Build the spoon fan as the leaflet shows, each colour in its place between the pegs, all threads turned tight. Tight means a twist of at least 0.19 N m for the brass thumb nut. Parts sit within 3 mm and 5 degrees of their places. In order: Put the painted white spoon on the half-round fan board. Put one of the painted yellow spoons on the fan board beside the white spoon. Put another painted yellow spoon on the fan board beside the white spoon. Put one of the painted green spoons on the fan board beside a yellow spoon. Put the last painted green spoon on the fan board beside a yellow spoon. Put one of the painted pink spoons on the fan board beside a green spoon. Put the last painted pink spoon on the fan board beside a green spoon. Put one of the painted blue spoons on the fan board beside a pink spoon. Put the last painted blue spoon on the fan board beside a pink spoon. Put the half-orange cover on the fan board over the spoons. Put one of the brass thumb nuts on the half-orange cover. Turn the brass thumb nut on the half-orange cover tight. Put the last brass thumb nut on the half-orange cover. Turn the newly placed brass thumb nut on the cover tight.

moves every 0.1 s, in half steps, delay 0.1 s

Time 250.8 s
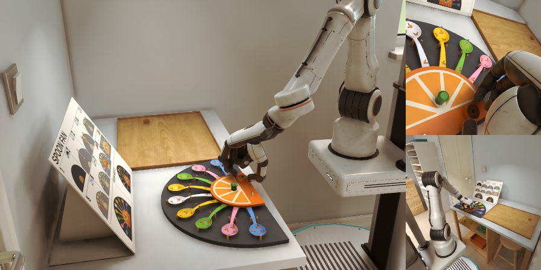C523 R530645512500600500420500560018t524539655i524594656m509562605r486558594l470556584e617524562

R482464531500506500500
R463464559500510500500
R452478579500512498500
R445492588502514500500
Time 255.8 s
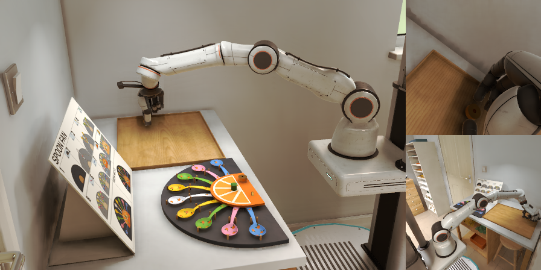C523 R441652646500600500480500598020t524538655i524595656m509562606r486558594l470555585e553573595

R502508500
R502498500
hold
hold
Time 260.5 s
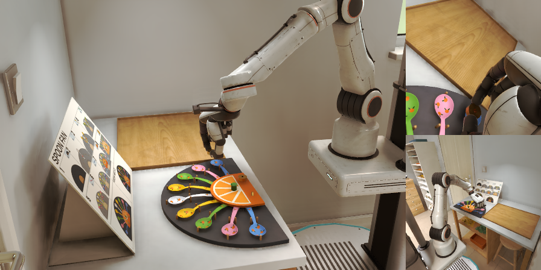C523 R510637534499600501465499594009t525545654i525586657m509564588r486561580l469559572e602528559

R558498402498496498500
R558500404498496498500
R558500404498496498500
R556500406498496498500
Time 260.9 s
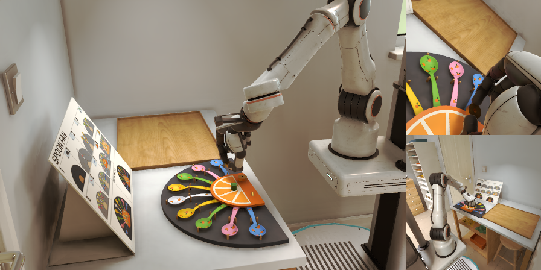C523 R522637513499600501462499592009t525545654i525586657m509564588r486561580l469559572e605529553

R553500412498496496500
R548502417
R534508439496498499500
R523512463
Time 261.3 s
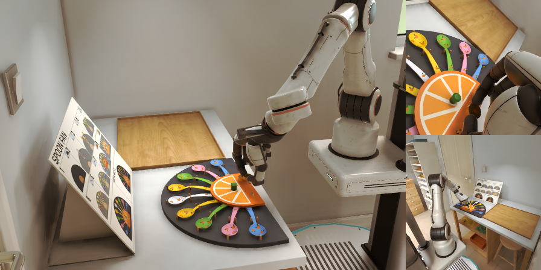C523 R534637495499600501460499592009t525545654i525586657m509564588r486561580l469559572e607532544

R512508482498498498500
hold
hold
hold
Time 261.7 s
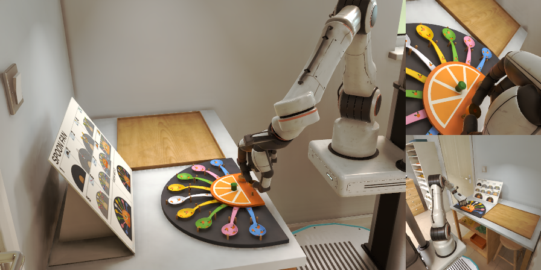C523 R536639492500600500459500591009t525545654i525586657m509564588r486561580l469559572e607533542

hold
hold
R501500504
hold
hold
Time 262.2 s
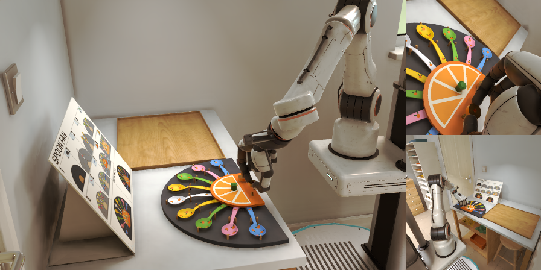C523 R536639492500600500459500591009t525545654i525586657m509564588r486561580l469559572e607533542

hold
R500500502
R500504502
R500508500
R500510500
R500510502
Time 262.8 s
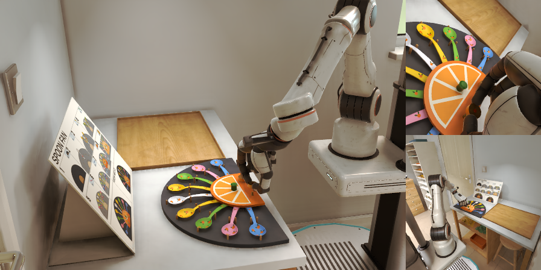C523 R535640492500600500459500591009t525545654i525586657m509564588r486561580l469559572e607533541

R502508504
R502508502
R500508502
R500510502
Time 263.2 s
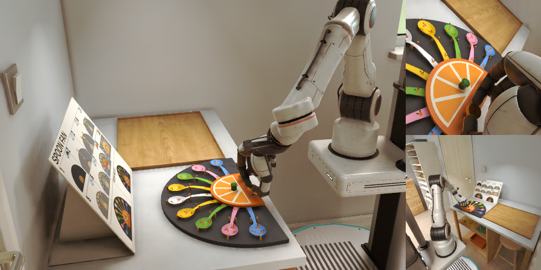C523 R535643492500600500459500591009t525545654i525586657m509564588r486561580l469559572e606534541

R502510502
R502510502
R500508502
hold
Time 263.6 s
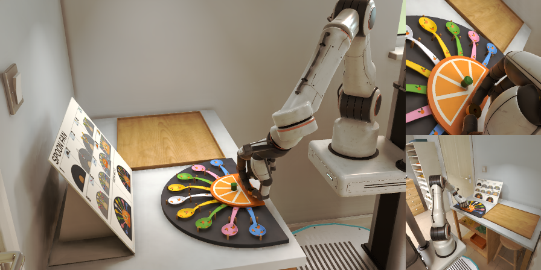C523 R535645492500600500459500591009t525545654i525586656m509564588r486561580l469559572e606534540

R502498502
hold
hold
hold
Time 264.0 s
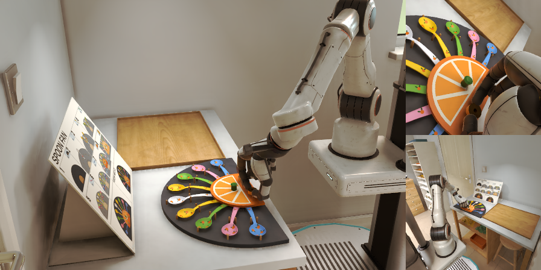C523 R536645492500600500459500591009t525545654i525586656m509564588r486561580l469559572e606534540

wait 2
R500498500498538500500i501494498
R502498500498574500500i501494497
R500500500500588500500
R502500502500588500500
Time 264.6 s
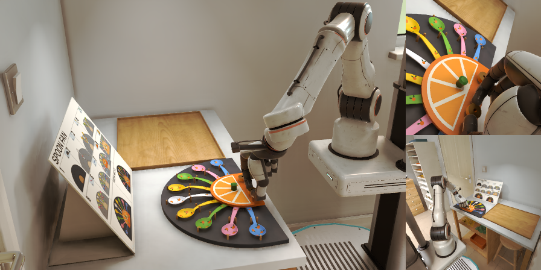C523 R536645492499600499486500599009t525545654i525586656m509564588r486561580l469559572e601538536

R502500502500588498500
R500500500498590498500
R500500500498590498500
R502498502498586498500
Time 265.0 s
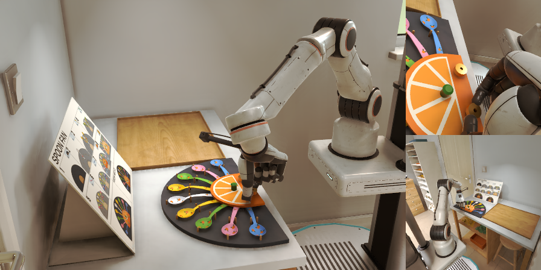C523 R536645491499600501551500586009t525545654i525585656m509564588r486561580l469559572e590548532

R500498502498590498500
R500498500496586501500
R500498502496568501500
R500498502496544499500t501504499i501496499
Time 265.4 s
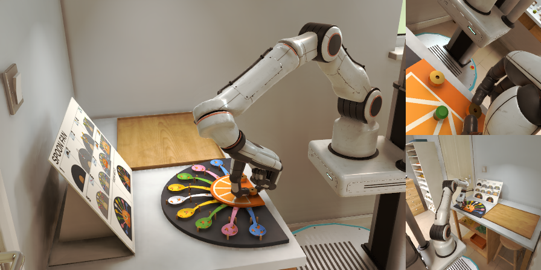C523 R536645490499600502593500537009t525545654i525585656m509564588r486561580l469559572e582550537

R500498502498524498500t500502500i500499500
R501500504498510500500t500499500i500501500
Ri500501500
Rt501498500i500502500
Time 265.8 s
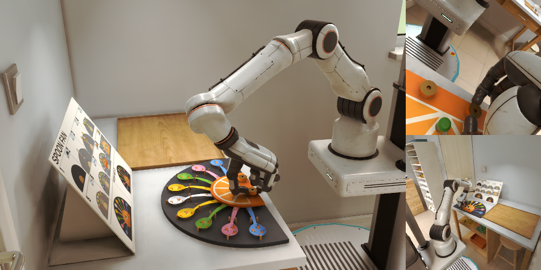C523 R536645490500600501599500516010t525544654i525586656m509564588r486561580l469559572e581549540

Rt500498500
Ri500502500
R502496502500498500500i500502500m500499503r500499502l500499502
R502496500500488500500t499501500i499502500m500498509r500498506l501498505
R502496500500472500500m500497511r500499504l500498504
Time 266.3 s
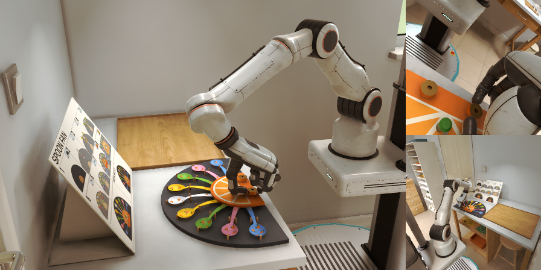C523 R536645491500600501599500517014t525541654i525589656m509564589r486561580l469559573e581549540

R502498502500440500500m500499510r500498508l501498507
R502498504500410500500i500501500m500500507r500498507l501500505
R502496502502394502500m500500503r500499507l501501504
R502496504502392502500m500501502r500500503l500500502
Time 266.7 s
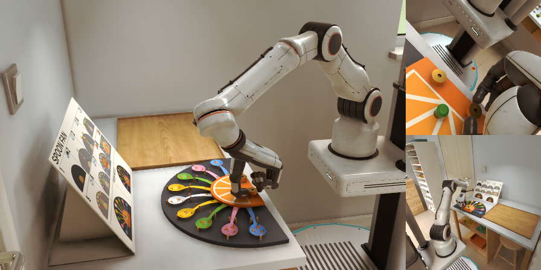C523 R536645491500600499583501556012t524542655i525591656m509561602r486557590l469556581e584550535

R502496504504394501500r500500502l500499502
R501496504504392501500m500500502
R500496502502394502500l501499501
R501496504502400502500t500503500i500498500l501500501
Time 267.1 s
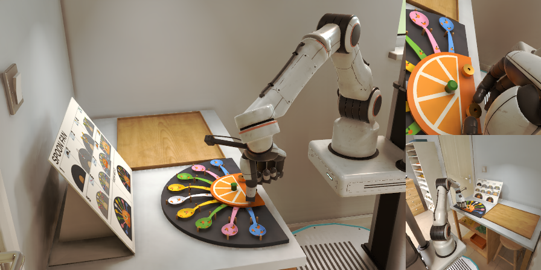C523 R536645491500600499515501599013t524542654i525591656m509562605r486557593l469556583e596543534

R500496502502426504500t500505500i500496500
R502496502501460504500t500501500i500496500
R502498502500492502500t500498500i501495500
R502498502500520500500t500500499i500499499
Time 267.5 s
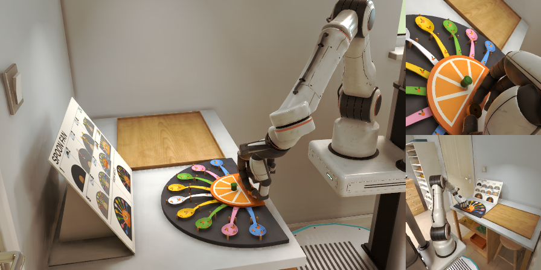C523 R535645491500600499461501592009t525545655i525589656m509561605r486557593l470556584e605535540

R502498502500560500500t500504498i500498498m500501498r500500498l500500499
R502498502500590500500t500506498i500496498m500499495r500500496l501500496
R500502500500606500500i501495498m500500495r500500496
R500502500500608500500t501505499m500500495r500500496l501501496
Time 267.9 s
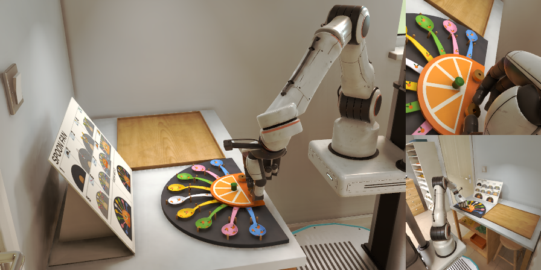C523 R536645491499600499500501600008t524545654i525587655m509562603r486557591l470556582e599540535

R500502500498610498500i501496499m500500495r500500496l501501496
R500502500498606498500m500500496r500501496
R500502502498606498500m500500496r500501496l500501497
R500502502496600499500m500500496r500501496l500501497
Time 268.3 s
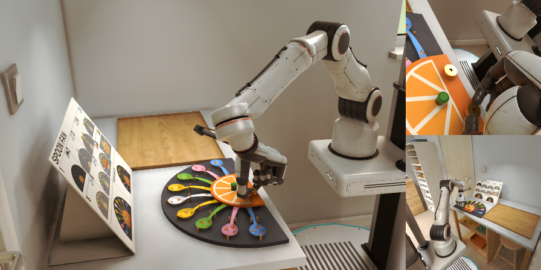C523 R536645490499600501573500568007t524546654i526586656m509561596r486557586l470557577e586550533

R500502502496574499500m500500496r500501496l500501497
R502502502496538499500t501504499i500497499
R502502502496506501500t500501500i500499500m500500501r500500501l500500501
R502502504498478500500t500499500i500501500m500500503r500499503
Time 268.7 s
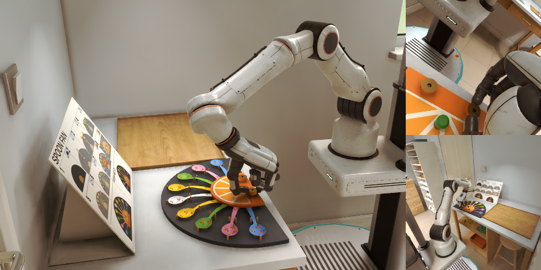C523 R535645490500600501598500520007t524546654i525586655m509562591r486558581l470558574e581549539

R502502504498440500500i500502500
R503502506500408500500t500498500i500502500r500500501
R502498504502396500500
R502496504502392500500i500501500
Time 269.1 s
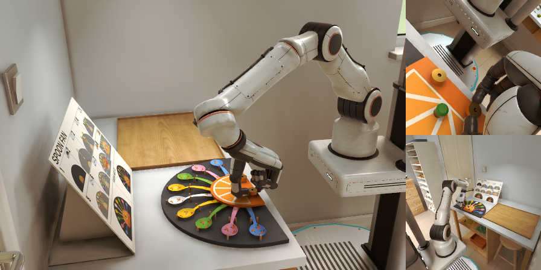C523 R536645491500600499582501557010t525544654i525589656m509562594r486557584l469558575e584550535

R502496504502392502500
R501496504502390502500m500500504r500499503l500499502
R501496504502390502500i500501500m500500507r500498504
R500496502502398504500t500504501i500498501m499500510r499500509l501498509
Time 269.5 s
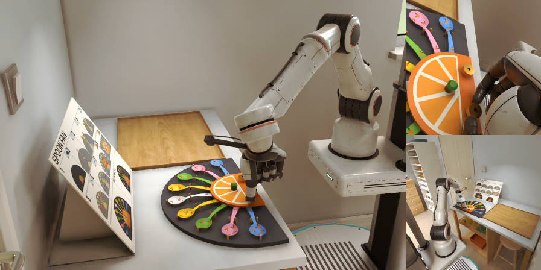C523 R536645491501600499515501599012t525543654i525590656m509561595r487557585l469558576e596543534

R502496502502426504500t500501501i500496501
R502496502502460502500
R500498502500492502500i499500500
R500498502500520502500t500503499i500498499m500501499r500500499l500500499
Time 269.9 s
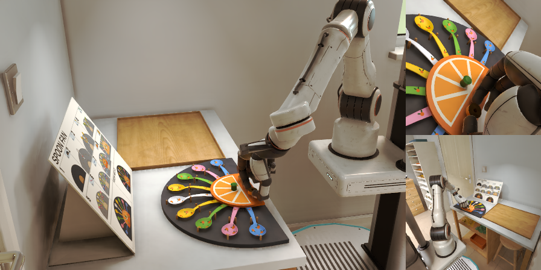C523 R536645492500600500461500592009t525544655i525587657m509561605r486557594l470556585e605535540

R502498502500558500500t500505498i500495498m500500496r500500496l500500496
R502498500500592500500t500506497i501494497m500500495l501500496
R500500500500606500500m500500495r500500496l501501496
R500502500498610498500t501506498i501495498m500500495r500500496l501501496
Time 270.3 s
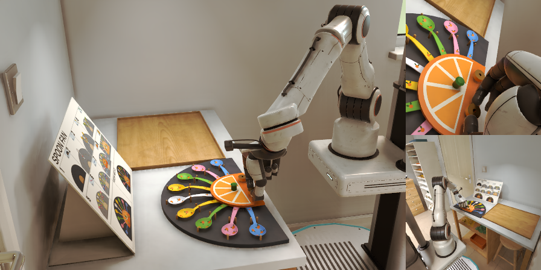C523 R536645491499600500499500600008t524545654i525586656m509561601r486557591l470556581e599540535

R502500500498606498500m500500496r500501496
R500500500498606498500m500500496r500501496l500501497
R500500500498608498500m500500496r500501496l500501497
R500500500496600499500m500500496r500501496l500501497
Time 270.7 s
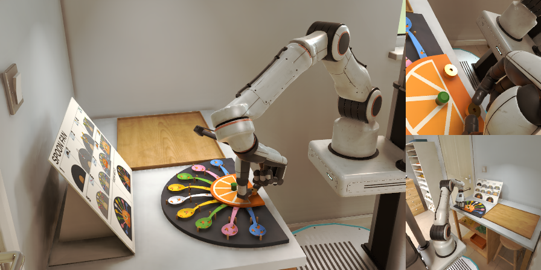C523 R536645491499600501573500568007t524546654i525586656m509562595r486558586l470557577e586550533

R500500502496574499500m500501496r500501496l500501497
R502500502496538499500t501504499i501496499m500501498r500501498
R502500502496500501500t500502500i500499500m500500501r500500501l500500501
R502500504496468501500t500499500i500501500m500499503r500499502
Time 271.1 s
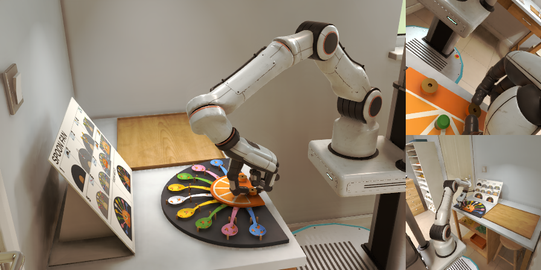C523 R536645490500600502598500520007t524545654i526586656m509563590r486559581l469559573e581550539

R502500504498434500500t500499500i500501500
R502500504500406500500t500498500i500502500m500500501r500500501
R502498504502394500500t500498500i500502500
R502496504502392502500
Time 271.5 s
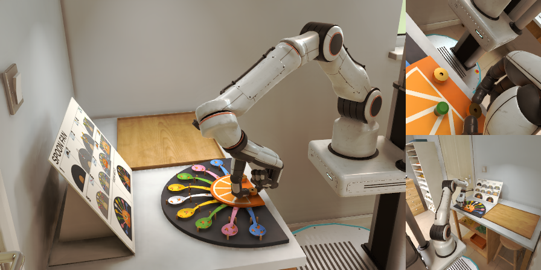C523 R536645491500600499573501569011t524543655i525588657m509562593r486558583l469558575e587549533

R501496504502392502500
R500496502502392502500i500501500m500500504r500499503l501499503
R500496502504394501500i499501500m500500508r499501505l501498504
R500496502502400504500i499501500m500500509r499500505l500499503
